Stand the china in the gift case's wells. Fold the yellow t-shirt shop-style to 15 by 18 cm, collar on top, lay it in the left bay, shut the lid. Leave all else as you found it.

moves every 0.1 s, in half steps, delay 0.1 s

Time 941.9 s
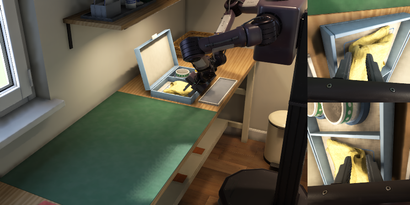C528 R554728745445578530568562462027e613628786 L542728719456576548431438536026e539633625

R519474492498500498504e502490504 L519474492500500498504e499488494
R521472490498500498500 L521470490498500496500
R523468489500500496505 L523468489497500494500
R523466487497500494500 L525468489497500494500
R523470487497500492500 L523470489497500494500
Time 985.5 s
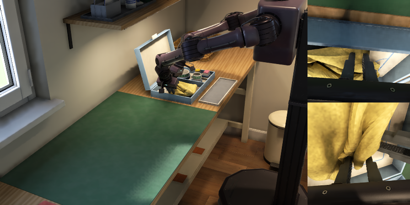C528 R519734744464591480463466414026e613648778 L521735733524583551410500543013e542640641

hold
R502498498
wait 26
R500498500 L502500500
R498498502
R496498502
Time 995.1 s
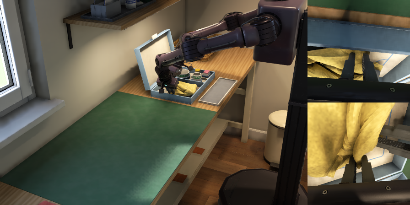C528 R516734745464591480463466414009e611648776 L521735733524583551410500543013e542640641

R502498500502500500495
R502498498500500500495
hold
R504498500
hold
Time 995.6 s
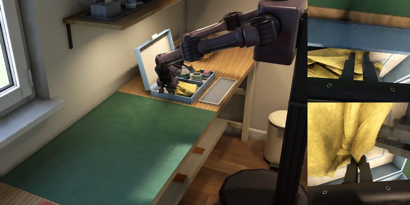C528 R516734745464591480463466413004e611648776 L521735733524583551410500543013e542640641

hold
hold
R502498500500500500490
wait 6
R504496498
R504492498
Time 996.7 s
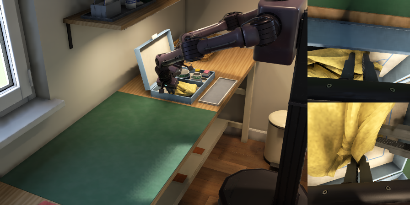C528 R516734745464591480463466413004e611648776 L521735733524583551410500543013e542640641

R504488500
R504484500
R504482498
R506482497e496488502
R508482497
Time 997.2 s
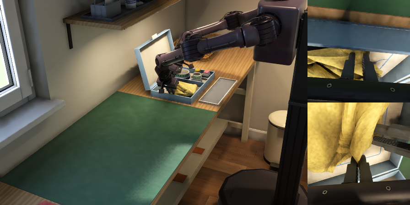C528 R517731745464591480463466413004e612647778 L521735733524583551410500543013e542640641

R510482497
R509484495
R509482495
R511482495
R509484495
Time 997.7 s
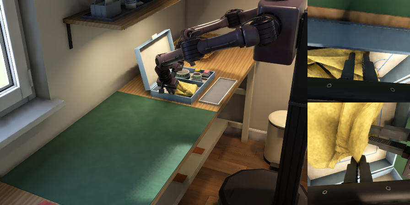C528 R519726744464591480463466413004e613645780 L521735733524583551410500543013e542640641

R508486495
R506490497
R506494497
R504496500
hold
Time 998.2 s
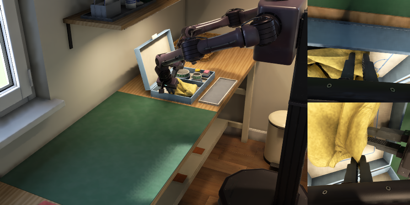C528 R520724743464591480463466413004e614644782 L521735733524583551410500543013e542640641

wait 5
R504496500
R508494499498500500500
R512490499
R516488498496498500500
R518484498494498501500
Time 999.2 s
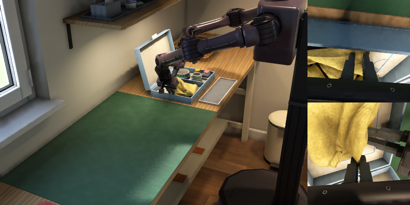C528 R521723743464591479463466414004e615644783 L521735733524583551410500543013e542640641

R520482500494498501500
R522482500494498501500
R522482500494500501500
R518484498494500501500
R516486496494498501500
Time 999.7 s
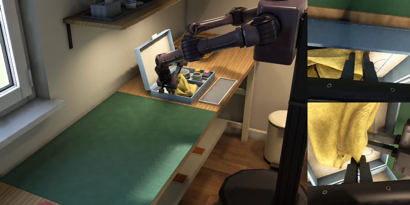C528 R526718744464589474464461415004e621643787 L521735733524583551410500543013e542640641

R512490499
R508494499498500500500
R504496500
hold
hold
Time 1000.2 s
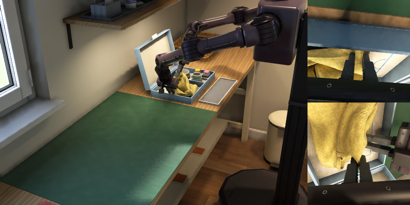C528 R529716743464589471465458416004e623643789 L521735733524583551410500543013e542640641

hold
R500500498
R498502496
R491504495
R487506493502500502500
R483508492
R481512492502502502500
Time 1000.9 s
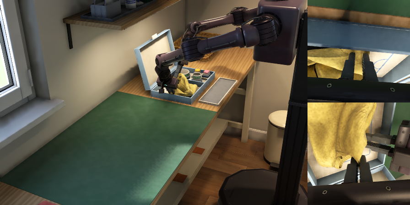C528 R527717743463589472465459416004e621644788 L521735733524583551410500543013e542640641

R481512492
R481512492502500502500
R481510492502500502500
R483510492502500502500 L502496498
R485510492502500502500 L502492498
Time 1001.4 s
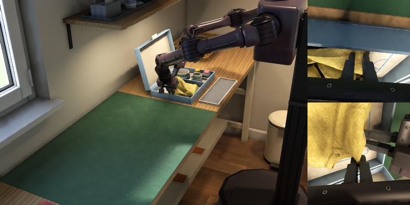C528 R521721741462589473465460416004e617645783 L521735733524583551410500543013e542640641

R489510495504502502500 L502490496
R493508495504502502500 L501486494
R493506495504502500500e482494486 L501484492498500502503
R493506495506500499500 L496480486
R493506495508500499500 L494478479498500500506
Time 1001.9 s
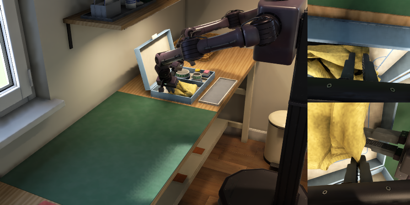C528 R517724739461589477464462415004e613645780 L521733732524583550410500543013e541638639

R495506494510502499500 L488476469496500502500e492474487
R493504495512502499500 L488474463494500503505e492472485
R494506497512502499500 L485472457492500503500
R495508494512502499500 L487472457492500503505
R495508494514504498500 L485472457494500503500
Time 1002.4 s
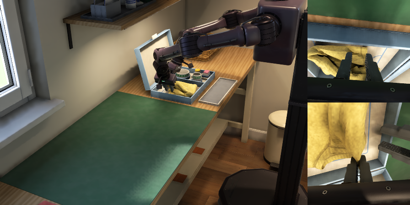C528 R515726738462592486463471412004e609644776 L517726723522586547410500543024e539632632

R495506494514504498500 L485474457494500503509
R495506492514502496500 L487476459494502503500
R495506494516502496500 L488480463494502503510
R495506494518504498500 L488486465494500503500
R497508494518504498500 L488488465494500503511
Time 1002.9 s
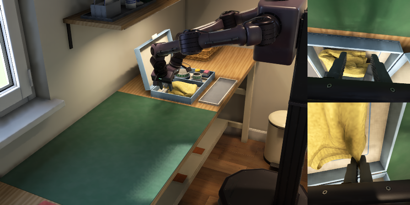C528 R513729736464593499460484410004e603644768 L513720712520589542410500544048e538626625

R497508492518504496500 L490488465
R495506492518504496500 L490488467496500502508
R497506494518502496500 L493490471
R500506496514502498500 L493492475496500500500
R500502496510502499500 L496494482496500500500
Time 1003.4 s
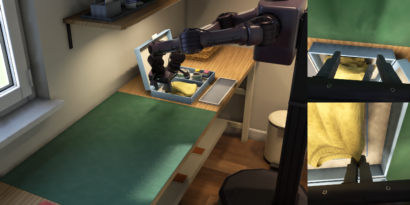C528 R511731734468593516457500410004e597643757 L509717703518591539410499543068e538623619

R502502500506502499500 L499494492
R504500500504500500500 L504498496
R504498502 L504498498498500500503
hold
hold
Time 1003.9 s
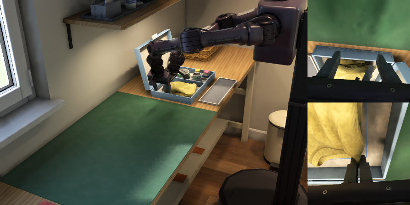C528 R510732734469593521456506410004e596643753 L508717700518591537410500543068e539622619

hold
R504498500
hold
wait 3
R506498501
R506498503
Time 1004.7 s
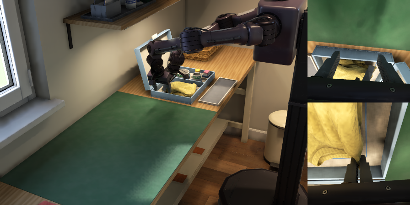C528 R510732734469593521456506410004e596643753 L508717700518591536410500543071e538622619

hold
hold
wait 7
R502500500
R502500498
R502502496
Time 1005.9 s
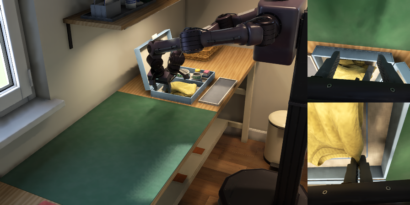C528 R510732734468593521456505410004e596643753 L508717700518591536410500543071e538622619

R500504496
R500504496
R502502498
hold
hold
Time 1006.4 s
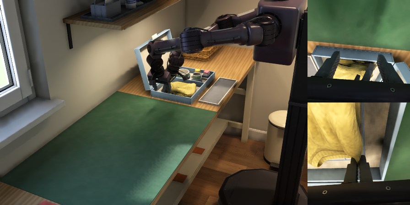C528 R509733733469593521456506410004e595644751 L508717700518591536410500543071e538622619

hold
R504498500500500500508
hold
R502496498500500500510
R502496498500500500506
R502496498500500500503
R502496498
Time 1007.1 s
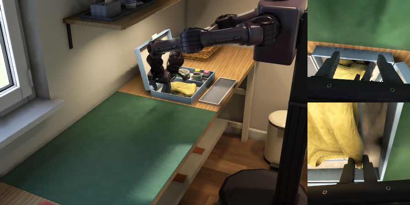C528 R509733732469593521456506410014e595644750 L508717700518591536410500543071e538622619

R502496496500500500512
R502496496
R502494496500500502523
R504492496
R506490497500500500504
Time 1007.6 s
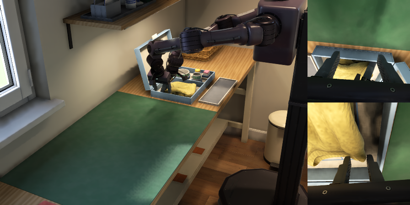C528 R508733731468593521456506410033e595644749 L508717700518591536410500543071e538622619

R506484497
R506480499
R508476499
R512472501498500500505
R515468504498500502500e500484520
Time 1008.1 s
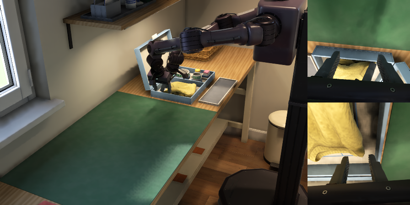C528 R509729730468592521456506410037e595642750 L508717700518591536410500543071e538622619

R516464514500500504507
R521460524501500506500
R524456532499500506508
R527450539499498508500
R527450547499498512507
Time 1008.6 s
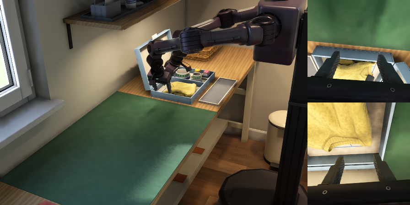C528 R513719735465591521456503410057e598638763 L508717700518591536410500543071e538622619

R528450555502500514500
R525452562506500513506
R524452568508500515500e545478559
R524452570508500517505e551476559
R524452574508500517500e557478556
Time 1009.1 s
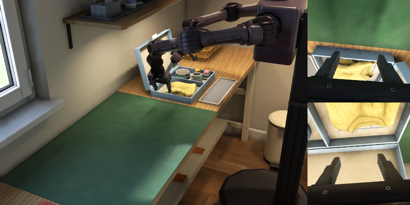C528 R520705750453585523457500410070e610634782 L508717700518591536410500543071e538622619

R524456568508500517504
R521460560508500515500
R517468544505500511500
R511478529505500508500
R506488515502500504500
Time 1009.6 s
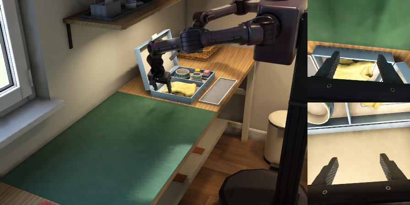C528 R525694768441576528457500410079e625629795 L508716700518591536410500543071e538622619

R503496506
hold
hold
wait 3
R502500498
hold
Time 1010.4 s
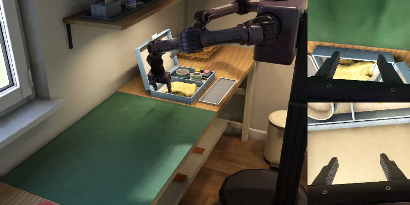C528 R525693770440574529457500410079e627629796 L508716700518591536410500543071e538622619

hold
hold
L509500507502500502497
L516502514502500500492
L525504525
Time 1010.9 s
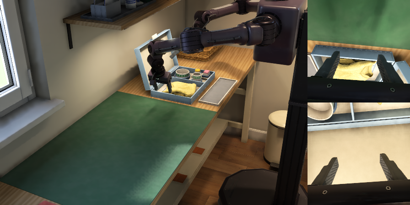C528 R525693769440574529457500410079e627629796 L509717701517591537410500543071e539622619

L532504537500500500486e497506527
L539506542502500500500e497504527
L539506544502500500489
L541506544502500500500
L541506546502500500494
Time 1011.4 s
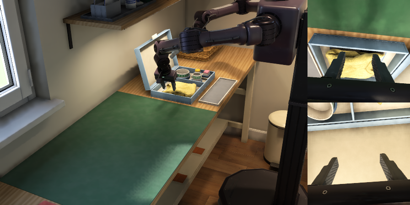C528 R525693770440574529457500410079e627629796 L518719712518591538410500543050e538624623

L541506546502500500500
L539508542502500500496
L534510538502500500500
L530512531
L518516520
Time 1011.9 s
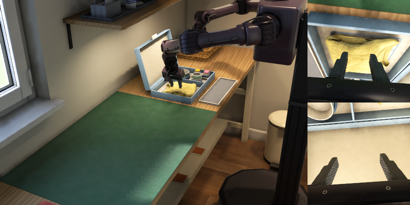C528 R525693770440574529457500410079e627629796 L528722723519590539410500543040e538628630

L511520511
L509522507
L509522505
L507522505
L507522505
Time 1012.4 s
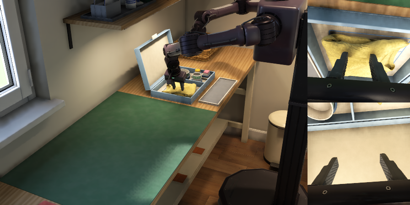C528 R525693770440574529457500410079e627629796 L531728727519590539410500543040e539631634

L507522507
L507520505
L506514503
L504508502
hold
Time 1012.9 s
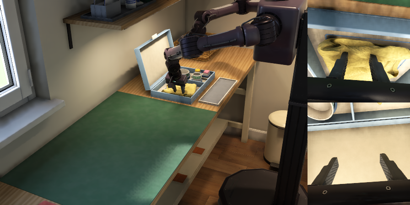C528 R525693770440574529457500410079e627629796 L532733729519590539410500543040e540635637

hold
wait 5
R500492500500500502500 L502496498e499494508
R496488500502500504503 L502492498
R494480501505500508500 L500486498
R492472501505500509500 L500478496
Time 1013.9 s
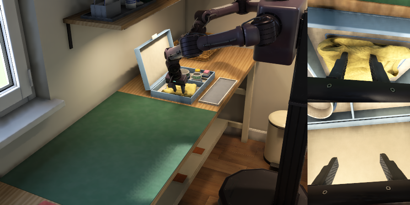C528 R525692770439573530457500410079e627629796 L532732729519590539410500543040e540634637

R488466503505500511500e500486502 L499472494
R486462504506500513500 L499468494
R484460504508500513500 L497468490
R484462504508500513500 L496472486500500500505
R482460504508500515500 L487474477
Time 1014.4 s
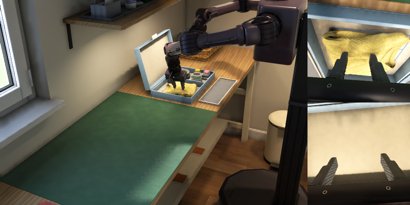C528 R521683771431565533456500410082e628626797 L531725727519590539410500543040e539630634

R480462504506500513500 L482478466500500500511
R480466504506500513500 L475482455498500500500
R478468504508500513500 L470484447498500500506
R479468506508500513500 L467486443
R479464506506500513503e494484499 L467486441498500500507
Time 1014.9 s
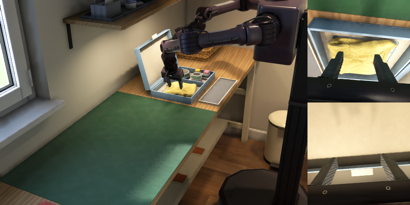C528 R515674773424553537456500410082e629624797 L525720718518590539410500543057e538626626

R481466508506500513500e494482499 L467486443e501480476
R481466506508500513500 L468486445498500502504
R483470506507500511500 L472486449
R485474506505498509500 L477488456
R490482503503498508500 L483492470498500500500
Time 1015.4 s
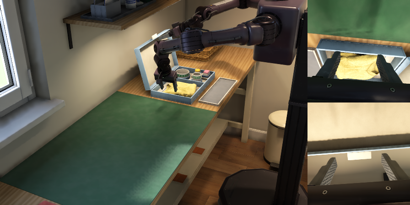C528 R509665775418541540456501410085e628621797 L516716702517591538410499543068e539622616

R496488502501500506500 L490496481
L497498492
L502498498500500500503
R502498500
hold
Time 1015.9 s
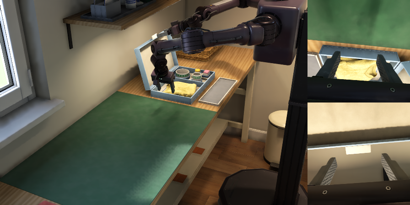C528 R507663776416537540457500410085e628620797 L513715698517591537410500543068e539621614

hold
hold
hold
R500500500
R496500502500500500497
R492502505
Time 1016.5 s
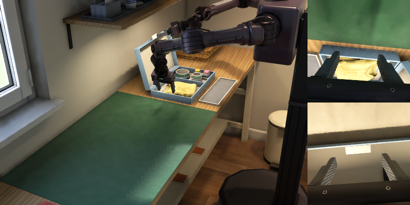C528 R506663776416537540457500410085e628620797 L513715698517591537410500543071e539621614

R489504505
R485506508
R481506510
R479506512
R481506510500502500496e478500486
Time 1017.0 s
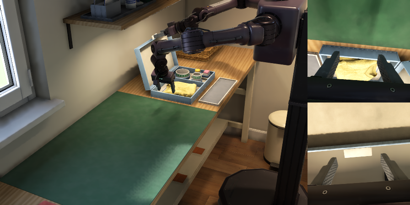C528 R501665778416538540457500410082e625620796 L513715698517591537410500543071e539621614

R481506512e478498486
R481506510
R485506510
R487506508
R491502505
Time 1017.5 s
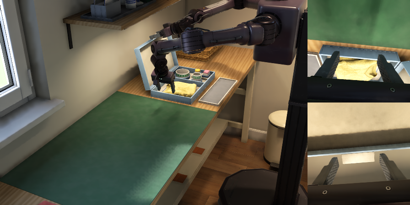C528 R496667781417538541456500410078e621620793 L513715698517591537410500543071e539621614

R496500504
R500498502
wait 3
R502498500500500500497
hold
hold
R504498500
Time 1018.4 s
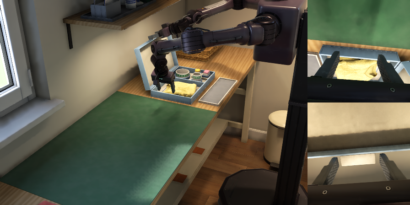C528 R494667782417538541456500410078e620621792 L513715698517591537410500543071e539621614

R504498500500500500497
hold
R502498500500500500497
hold
R504498500500500500497
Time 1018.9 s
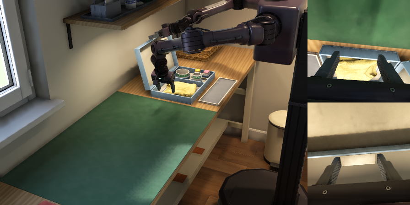C528 R494667782417538541456500410068e620621792 L513715698517591537410500543071e539621614

hold
R504498500500500502497
hold
R502498500500500500497
hold
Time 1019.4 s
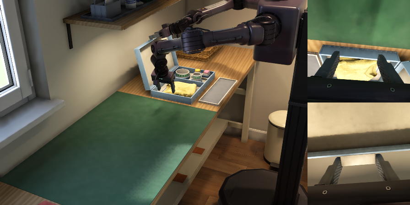C528 R494667782417537541456500410062e620621793 L513715698517591537410500543071e539621614

R502498500500500500497
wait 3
R506496497
R511496495
R521494490
R530492485500500498500
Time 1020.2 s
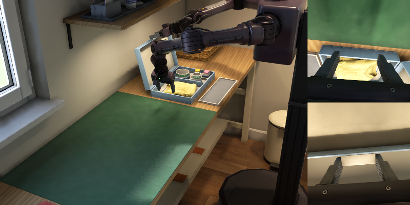C528 R495667781417537541456500410060e621621793 L513715698517591537410500543071e539621614

R540490479e513496509
R546490477498498496500e517494512
R550492476e521498512
R552494476
R551496474500500496500
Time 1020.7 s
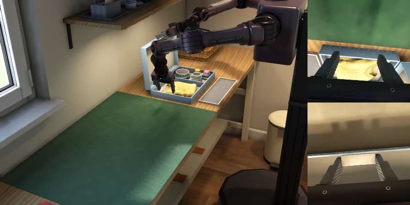C528 R505665776418539541456500410060e626620796 L513715698517591537410500543071e539621614

R551498474
R551500474498498496500
R553502474e519504506
R554504476498500496500e513504505
R552506476
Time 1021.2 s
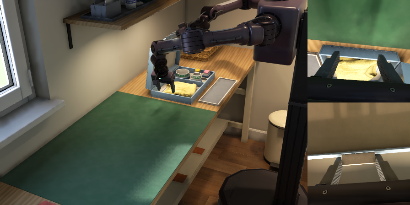C528 R519666769419542540456500410060e632623799 L513715698517591537410500543071e539621614

R552508476498500496500
R551512474498500496500
R551514474498500496500
R551518474497498494500e506518499
R550520476497500494500e502520498
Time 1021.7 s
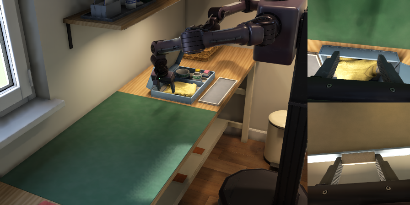C528 R533669763420546540455500410060e636628800 L513715698517591537410500543071e539621614

R550522476497500494500
R548526477497500494500
R546528477497500494500e507542491
R544530477497500494500e513552490
R542530479497500494500e517554488
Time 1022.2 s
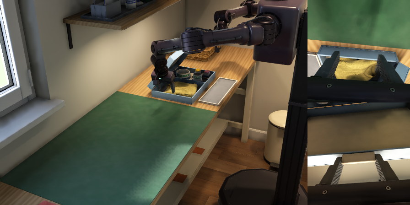C528 R545677757423550538456500410060e638637799 L513715698517591537410500543071e539621614

R534526482497500494500e519544490
R526520485498500496500e521530492
R521514490500500496500e514520496
R513506492e508512497
R508502495
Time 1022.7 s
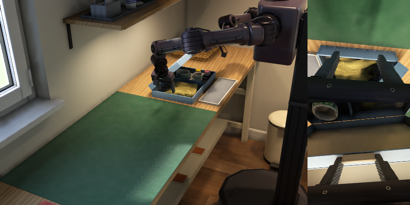C528 R553684753425554537456500410060e643647797 L513715698517591537410500543071e539621614

hold
hold
hold
R506502495500500498500
R511508495
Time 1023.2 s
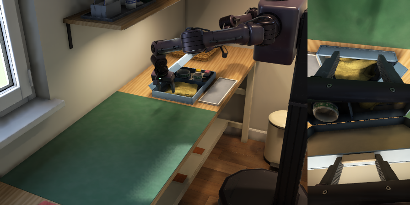C528 R554684753425555537456500410060e644647797 L513715698517591537410500543071e539621614

R517516490500500496500
R521522490497500494500 L502498498
R527532487497500492500
R528536485497500494500
R530542485497500492500
